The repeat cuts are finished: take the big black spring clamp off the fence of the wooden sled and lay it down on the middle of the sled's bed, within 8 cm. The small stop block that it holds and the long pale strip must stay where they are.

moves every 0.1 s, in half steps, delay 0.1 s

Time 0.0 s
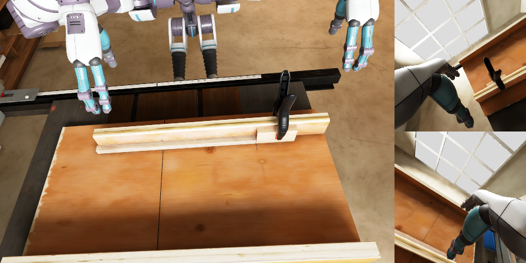C555 R438610363500600500503500400119t521486652i530630654m506630655e359616448 L584623400499600500496500600119t522514652i530370654m506370654e630640502

hold
Ri499500500m500498500
R500500500i497500500m500476498 L500500500
Ri494500500m501446482
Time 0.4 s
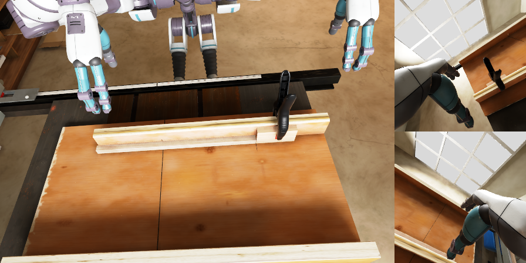C555 R438610363500600500503500400119t521486652i529630654m506624654e359616448 L584623400499600500496500600119t522514652i530370654m506370654e630640502

Ri493500499m502433454
Rm502450448
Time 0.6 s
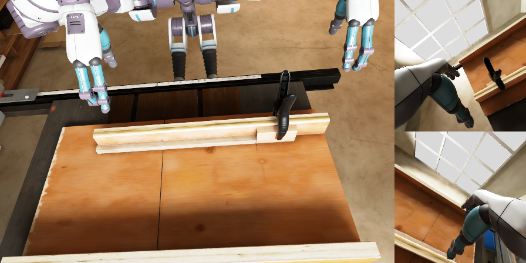C555 R438610363500600500503500400096t521486652i524628653m506577636e359616448 L584623400499600500496500600119t522514652i530370654m506370654e630640502

Rm502478462
Rm501494484
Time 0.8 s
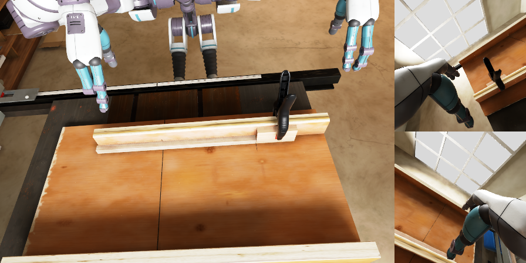C555 R438610363500600500503500400084t521486652i522626654m508556602e359616448 L584623400499600500496500600119t522514652i530370654m506370654e630640502

Rm501498492
Ri499499500m500499494
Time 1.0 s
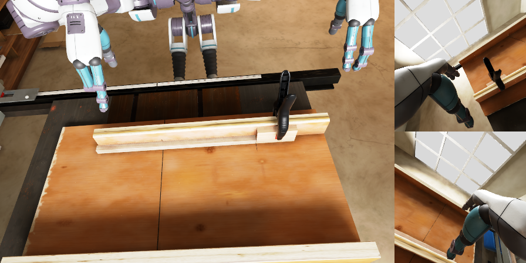C555 R438610363500600500503500400083t521486652i522625654m508554597e359616448 L584623400499600500496500600119t522514652i530370654m506370654e630640502

R512502503500500498500t500503501i499497500 L498502498500500504500t500497501i500503501m500504500
R530506506500500494500t500504501 L496506496499500512500t500493501i500507501m500507500
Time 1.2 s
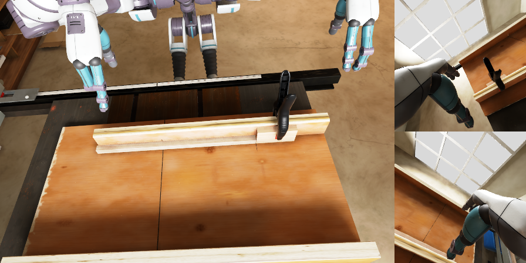C555 R439610363501600500503500400080t521487652i521621655m508554594e360616448 L583623400498600500496500600119t522513652i530371654m506370654e631640502

R552510508501500490500t500504501 L495512490498500520500t500490501i500510501m500510500
R571512511501500486500t500504501 L493518487500500528500t500496501i500504501m500502500
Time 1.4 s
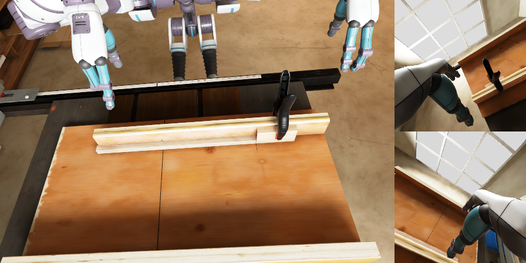C555 R445611364504600501503500400075t522490653i521618656m508554593e361617447 L582624399491600499496500600109t522507653i530378655m506377654e631641503

R585514516499500484500t500504501i500503499e523510484 L489522483499500534500t500485502i500510501m500506500
R593516517499500482500t500511503i500495501m500500497e527512482 L489524483499500538500t500498500i500501500m500502500
